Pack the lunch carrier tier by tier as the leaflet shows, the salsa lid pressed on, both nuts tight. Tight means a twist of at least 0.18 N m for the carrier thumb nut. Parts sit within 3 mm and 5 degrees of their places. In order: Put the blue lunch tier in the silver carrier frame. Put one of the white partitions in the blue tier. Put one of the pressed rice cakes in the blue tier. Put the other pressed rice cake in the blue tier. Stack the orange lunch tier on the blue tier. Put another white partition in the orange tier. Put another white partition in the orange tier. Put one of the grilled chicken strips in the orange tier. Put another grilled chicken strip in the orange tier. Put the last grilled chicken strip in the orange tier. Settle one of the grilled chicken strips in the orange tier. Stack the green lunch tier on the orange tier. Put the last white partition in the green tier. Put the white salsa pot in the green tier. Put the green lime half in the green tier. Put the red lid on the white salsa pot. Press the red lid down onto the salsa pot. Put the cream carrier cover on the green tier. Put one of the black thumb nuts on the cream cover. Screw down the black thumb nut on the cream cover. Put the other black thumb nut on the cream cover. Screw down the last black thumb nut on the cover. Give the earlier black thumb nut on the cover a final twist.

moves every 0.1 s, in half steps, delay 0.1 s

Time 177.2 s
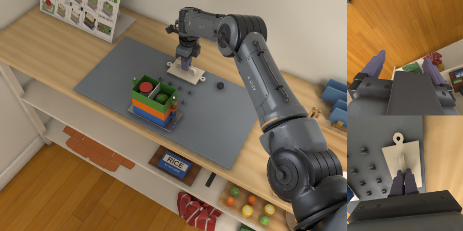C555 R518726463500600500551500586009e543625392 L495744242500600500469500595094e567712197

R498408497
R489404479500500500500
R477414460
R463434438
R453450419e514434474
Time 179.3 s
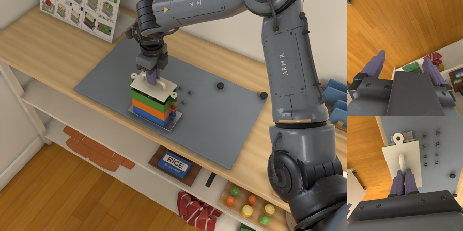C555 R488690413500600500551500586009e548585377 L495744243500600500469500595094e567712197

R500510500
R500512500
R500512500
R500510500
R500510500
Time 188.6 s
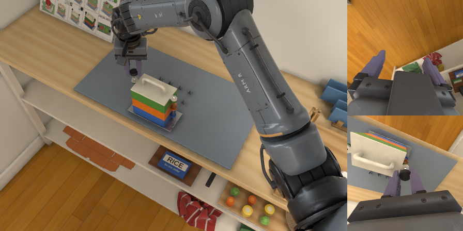C555 R472692423500600500400500499026e522587367 L495744243500600500469500595094e567711197

R500512500
R500510500
R500510500
R501512502
hold
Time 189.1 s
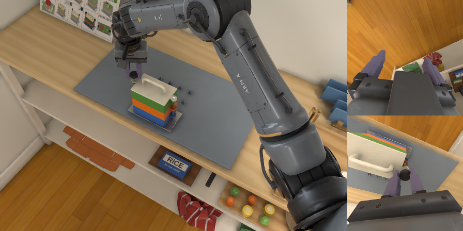C555 R472695423500600500400500499026e521588368 L495744243500600500469500595094e567711197

R501500502
hold
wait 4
R501500502500546500505
R501500502500594500500
R501500502500606500500
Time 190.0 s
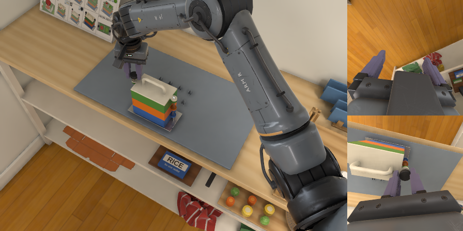C555 R472695423500600500403500524026e522588368 L495744242500600500469500595094e567711197

R501500502500608500500
R501500502500608500500
R501500502500606500500
R501500502500608500500
R500500500500608500500
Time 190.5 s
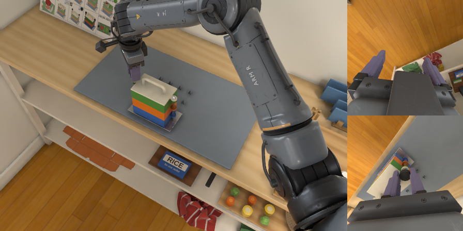C555 R472695423499600500472500596026e528592375 L495744243500600500469500595094e567712197

R502500499500608500500
R502500499500608500500
R502500499500606500500
R502500499498606501500
R501500497498608501500
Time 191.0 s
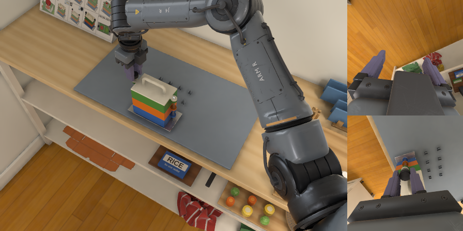C555 R472695423499600501569500572026e532598381 L495744243500600500469500595094e567712197

R501500497497608499500
R501500497497606499500
R501500497498606501500
R501500497498608501500e504520509
R499500498498608501500e497506502
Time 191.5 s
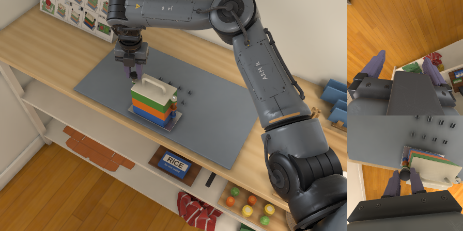C555 R472695423500600500597501476026e535607385 L495744243500600500469500595094e567711197

R499500498498606501500e499496498
R499500498500606500500e499496498
R499500498500608500500e500502500
R500500500498608501500e501504502
R500500500498608501500e500500500
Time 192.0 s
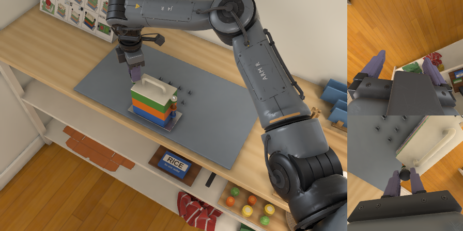C555 R472695423500600500528500404026e535607386 L495744243500600500469500595094e567712197

R500500500500608500500e500500500
R500500500498608501500e500498500
R500500500498608501500e500498500
R498500501500608500500e498504501
R498502501500608500500
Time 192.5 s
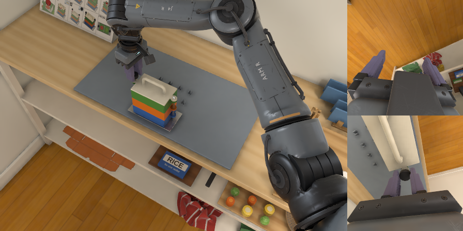C555 R472695423500600500431500427026e535607386 L495744243500600500468500595094e567711197

R498502501498608501500e503512505
R500502500500602500510
R500502500500562500506
hold
R501502502500502500500
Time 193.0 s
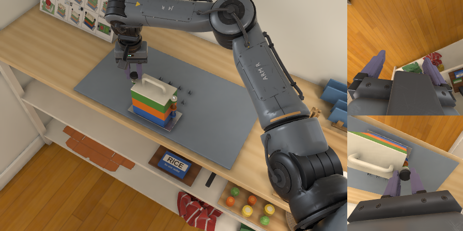C555 R472696423500600500400500499026e535611387 L495744243500600500469500595094e567711197

hold
hold
R500498500500492500500
R500498500500454500500e498484494
R498500501501412502500
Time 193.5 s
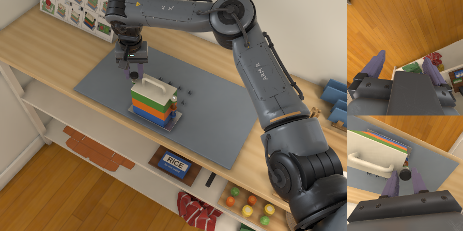C555 R472696423500600500400500491032e535611387 L495744243500600500469500595094e567711197

R499500498500392500500
R500500500500390500500e492466484
R500500500500392500500
R500498500500392500500
R500500500500390500500
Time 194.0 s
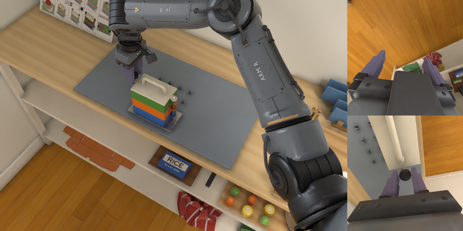C555 R472696423500600500456500410032e533603383 L495744243500600500469500595094e567711197

R500500500500390500500
R500500500500392500500e488468477
R500500500501392502500
R500500500501392502500
R500500500500392500500
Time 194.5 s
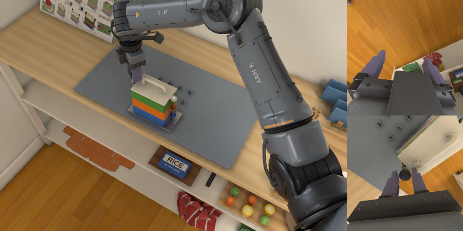C555 R472696423500600500557500418032e530595378 L495744243500600500469500595094e567711197

R500498500500390500500
R500500500500390500500
R500500500501392502500e477482472
R500500500501392502500
R500498500500392500500
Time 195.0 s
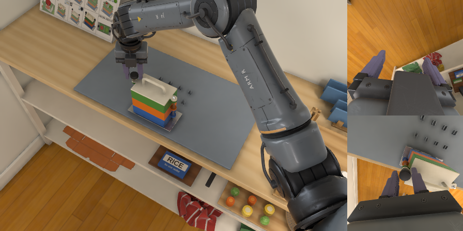C555 R472696423500600500599500510032e524589371 L495744243500600500469500595094e567712197

R498500501500392500500
R498500501501392502500
R500500500501390502500
R500500500500392500500
R500500500500392500500
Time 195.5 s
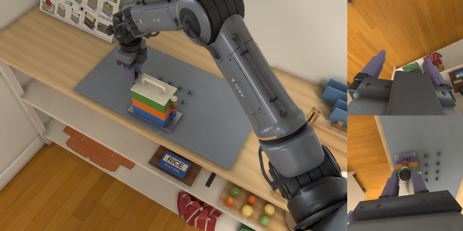C555 R472696423500600500540500592032e518588365 L495744243500600500469500595094e567712197

R500500500500390500500
R501500502500390500500
R501500502500392500500
R500500500500392500500
R500500500500392500500
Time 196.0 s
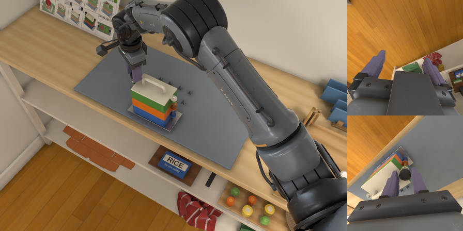C555 R472696423500600500439500579032e511590360 L495744243500600500469500595094e567712197

R500500500500392500500e470522486
R500500500500392500500
R500500500500392500500
R500500500500390500500
R500500500500390500500
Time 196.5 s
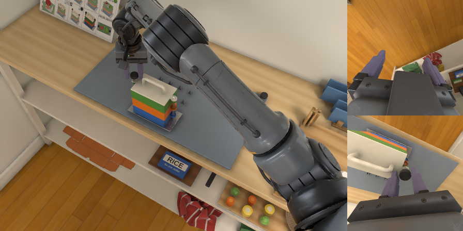C555 R472696423500600501401500486032e503596356 L495744243500600500468500595094e567711197

R500500500500392500500
R500500500500400500500
R500500500500438500500
R500500500500480500500
hold
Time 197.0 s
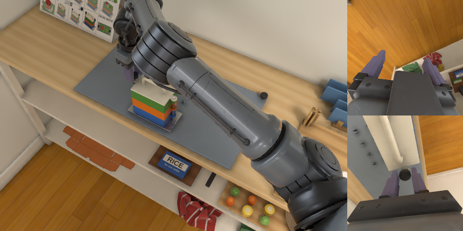C555 R472696423499600500442500418032e498603354 L495744243500600500469500595094e567711197

hold
R500502500499500498500
R500504500499500498488
R499504503
hold
R500500500
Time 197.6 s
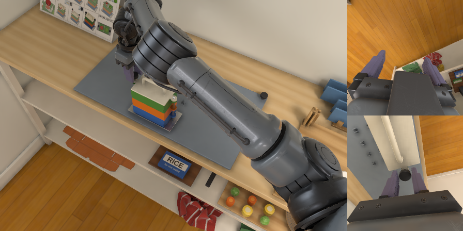C555 R472696423500600500442500418031e498603355 L495744243500600500469500595094e567711197

hold
hold
R500500500500508500500
R500500500500550500500
R500500500500594500500e514480503
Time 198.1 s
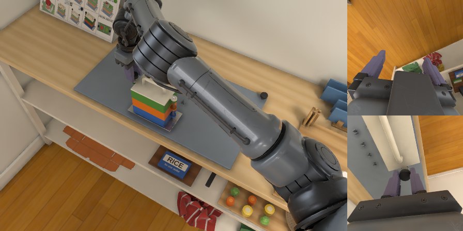C555 R472696423500600500436500423026e498603355 L495744243500600500469500595094e567711197

R500500500500612500500
R500500500500614500500
R500500500500614500500
R500500500500614500500
R500500500500614500500
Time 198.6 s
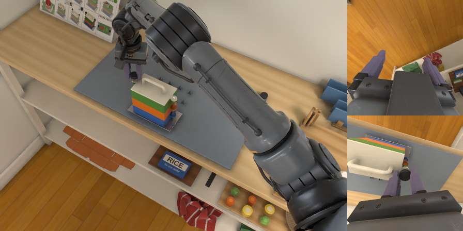C555 R472696423500600500402500520026e504596357 L495744243500600500469500595094e567712197

R500500500500616500500
R500500500500614500500
R498500501500614500500
R498500501500614500500
R498500501501614502500
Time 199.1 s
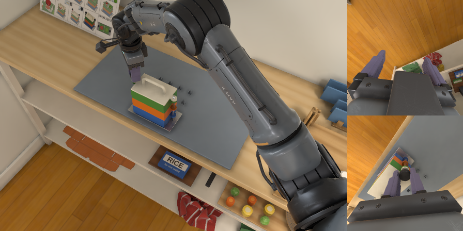C555 R472696423501600500475500597026e512590361 L495744242500600500469500595094e567712197

R498500501501614502500e522494516
R498500501500614500500
R498500501500614500500
R498500501501614502500
R498500501503614501500
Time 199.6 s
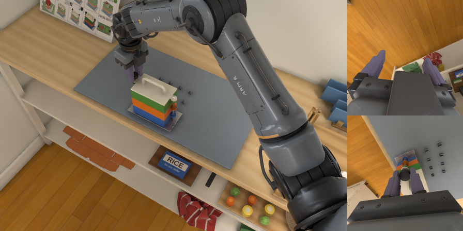C555 R472696423500600499576500565026e519589367 L495744243500600500469500595094e567712197

R499500503500614500500
R499500503500614500500
R499500503500614500500
R499500503500614500500e516516521
R499500503500614500500
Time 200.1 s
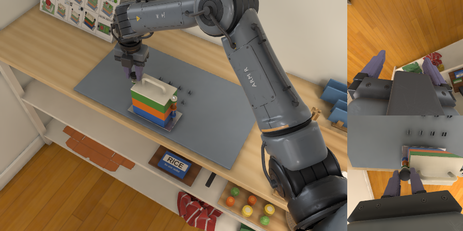C555 R472696423500600500592500461026e526591374 L495744243500600500469500595094e567712197

R499500503500614500500
R501500502500614500500
R501500502500614500500
R501500502500614500500
R500500500500614500500e509526518
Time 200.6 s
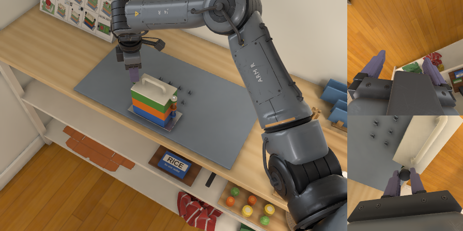C555 R472696423500600500506500400026e531598380 L495744243500600500469500595094e567712197

R500500500500614500500
R500502500500614500500
R500502500500614500500
R500502500500614500500
R499502498500606500510e504526509
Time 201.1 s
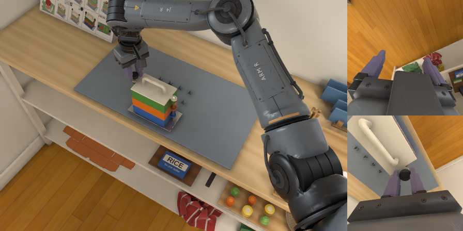C555 R472696423500600500413500451026e534607385 L495744243500600500469500595094e567711197

R499502498498566501506
hold
R499502498500502500500
R500500500500492500500
R500498500500452500500
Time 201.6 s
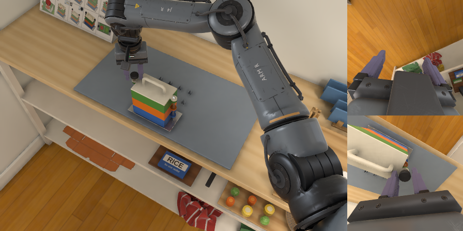C555 R472697423500600500401500488032e535611387 L495744243500600500469500595094e567712197

R500498500500410500500
R500500500500392500500
R500500500500388500500e492464484
R500500500500388500500
R500500500500390500500
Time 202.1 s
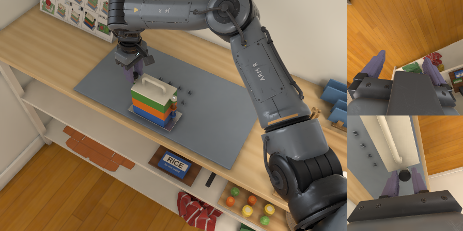C555 R472696423500600500448500415032e533604384 L495744243500600500469500595094e567711197

R500500500500390500500
R501500502500388500500
R500500500500390500500e485470476
R500500500498390501500
R500498500498390501500
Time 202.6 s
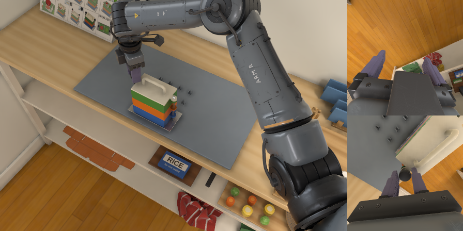C555 R472697423501600500550500414032e530596378 L495744243500600500469500595094e567711197

R500500500500390500500
R498500501501388502500
R500500500500390500500
R500500500500390500500e475484473
R500500500500390500500
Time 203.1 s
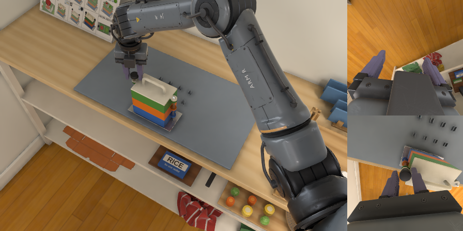C555 R472697423501600500600499503032e525591372 L495744243500600500469500595094e567711197

R500500500500390500500
R500500500498390501500
R500498500498390501500
R500500500501390502500
R500500500501390502500
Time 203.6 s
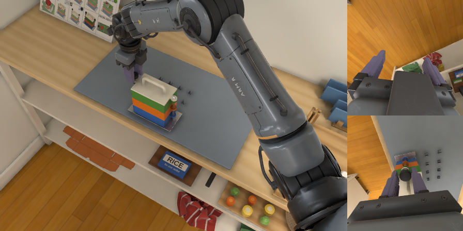C555 R472697423500600500544500590032e518589366 L495744243500600500469500595094e567711197

R498500501500390500500
R498500501500390500500e469514482
R500500500498388501500
R502500499499388498500
R500500500500390500500
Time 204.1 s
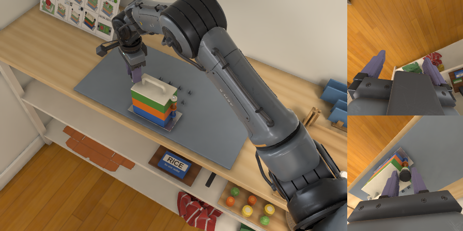C555 R472697423500600500442500581032e510591360 L495744243500600500469500595094e567712197

R498500501498390501500
R501500502500390500500
R501500502500390500500
R499500498500390500500
R500500500500390500500
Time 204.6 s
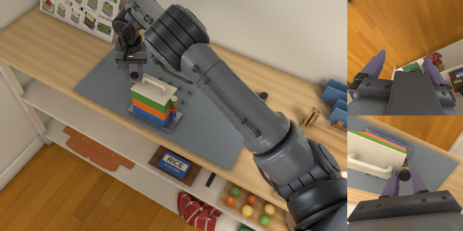C555 R472697423500600500401500487032e503596357 L495744243500600500469500595094e567712197

R500500500500390500500e475534495
R500500500499390498500
R500500500499398498500
R500502500500438500500
R500502500500480500500
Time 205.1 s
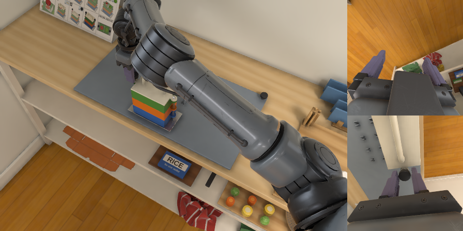C555 R472697423500600500457500410032e497605355 L495744243500600500468500595094e567711197

R500500500
R500498500500500500500
hold
R500500500
R501500502
R501500502498500501488
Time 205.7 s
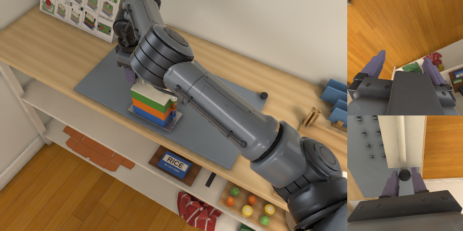C555 R472696423500600500461500408032e497606355 L495744243500600500469500595094e567711197

hold
hold
hold
hold
hold
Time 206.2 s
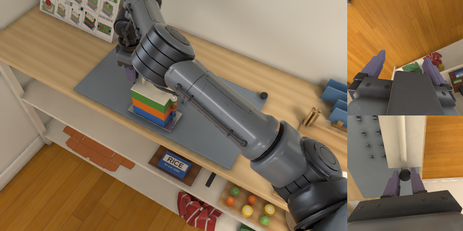C555 R472696423500600499461499408027e497606355 L495744243500600500469500595094e567711197

R500500500500508500500
R500500500500548500500
R500500500500590500500
R500500500500608500500
R500500500500610500500
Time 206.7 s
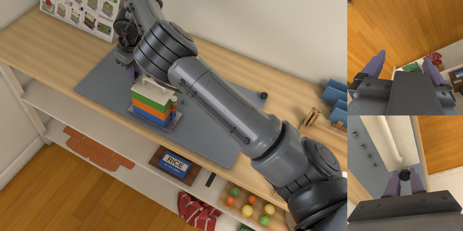C555 R472696423500600499430500428026e499602356 L495744243500600500469500595094e567711197

R500500500500612500500
R500500500500612500500
R500500500500610500500
R500500500500610500500e521482510
R500500500500610500500
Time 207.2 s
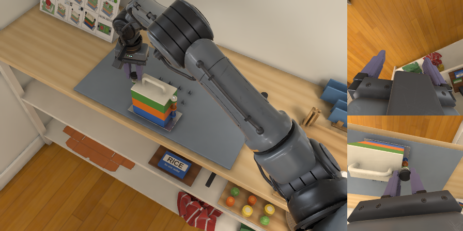C555 R472697423500600500404500528026e506594358 L495744243500600500469500595094e567711197

R500500500500610500500
R498500501500612500500
R498500501498610501500
R498500501498610501500
R498500501500612500500
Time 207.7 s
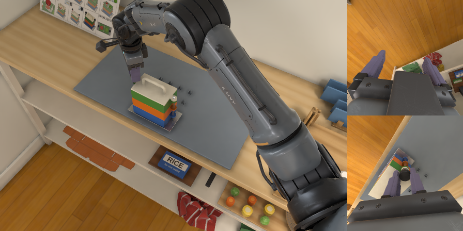C555 R472697423500600500479500598026e513590362 L495744242500600500469500595094e567712197

R498500501500610500500
R498500501500610500500
R498500501500610500500
R498500501501610502500e522502519
R498500501501612502500
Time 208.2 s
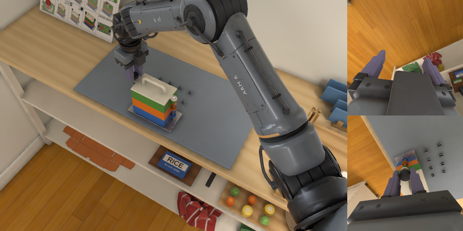C555 R472697423500600500576500565026e520589368 L495744243500600500469500595094e567712197

R498500501500610500500
R499500503500610500500
R499500503500610500500
R499500503500610500500
R499500503500610500500e517518520
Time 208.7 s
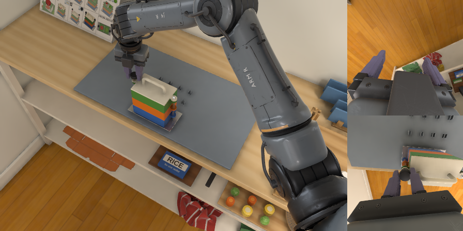C555 R472697423500600500593500464026e527592374 L495744242500600500468500595094e567711197

R499500503500612500500
R501500502500612500500
R500500500500610500500
R500500500500610500500
R500500500500610500500e512528519
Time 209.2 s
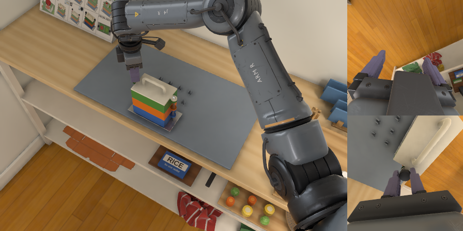C555 R472697423500600500512500401026e531599380 L495744243500600500469500595094e567711197

R500500500500610500500
R500500500500612500500
R500500500500612500500e511528514
R500500500500610500500
R500500500500602500510
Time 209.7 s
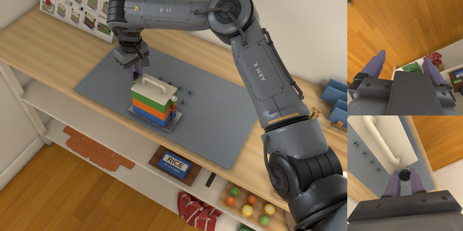C555 R472697423500600500418500443026e534607385 L495744243500600500469500595094e567712197

R500500500498564501506
hold
R500500500500502500500
hold
hold
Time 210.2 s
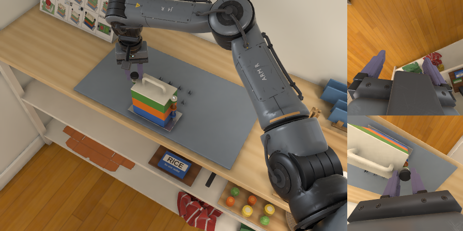C555 R472697423500600500401500489036e535611387 L495744243500600500469500595094e567711197

R500500500500492500500
R500500500500450500500
R500500500501406502500e498468489
R499500498501390502500
R500500500500386500500
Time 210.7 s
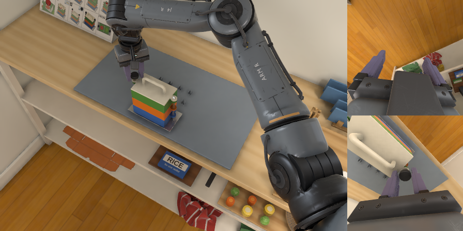C555 R472697423500600500412500453032e535608386 L495744243500600500469500595094e567711197

R498500501500386500500
R500500500500386500500
R500500500500386500500e486466478
R500500500500386500500
R500498500500388500500
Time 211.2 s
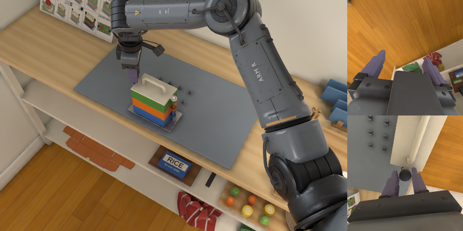C555 R472697423500600500503500400032e532599381 L495744243500600500469500595094e567711197

R500500500500388500500
R500500500501386502500
R500500500501386502500
R500498500500386500500e477478472
R500500500500386500500
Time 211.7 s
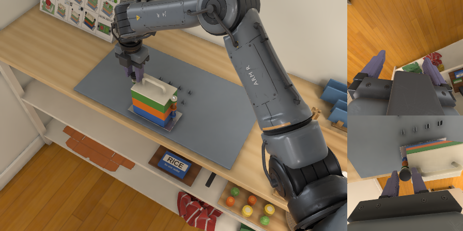C555 R472697423500600500591500458032e527592375 L495744243500600500469500595094e567711197

R498500501501386502500
R500500500500394500500
R500500500500436500500
R500500500
R500500500500498500500
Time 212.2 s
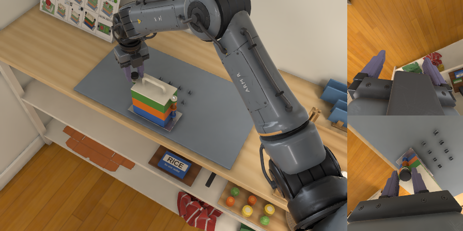C555 R472697423500600500587500549032e521589369 L495744243500600500469500595094e567711197

hold
hold
R500498500
R500498500499500503488
hold
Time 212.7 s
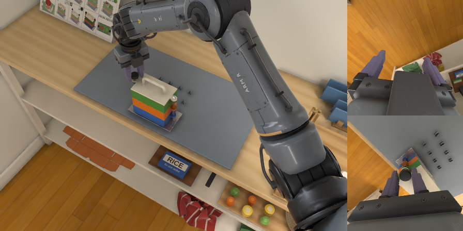C555 R472697423500600500587500550032e521589369 L495744243500600500469500595094e567711197

hold
hold
R500500500500508500500
R500500500499548498500
R500500500499590498500
